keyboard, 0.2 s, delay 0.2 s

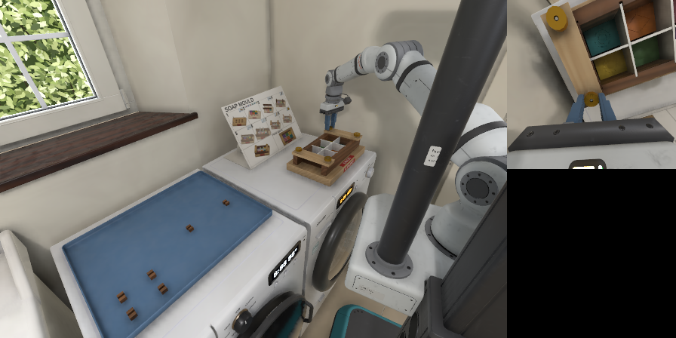R 341 464 1059, 0 100 -2, -86 -1 -52, 26. Base. Camera 1424, -4 54 84, 100 7 0

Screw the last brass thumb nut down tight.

> z15
